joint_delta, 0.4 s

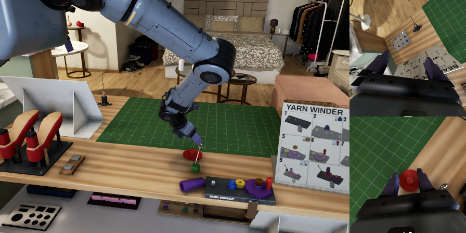R joints 47 44 -96 84 -14 -57 -53, 515 -319 81, 55 -31 -78, -48 -88 1, 49. L joints 14 22 -9 121 20 -104 144, 533 336 411, 51 24 -82, -34 -83 -45, 94. Torso joints 629. Base. Camera -446 -650 661, 83 36 -43, 41 -91 2

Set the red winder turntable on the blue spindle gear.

R492476479455533524491500 L500500500500500500500500 B500500500
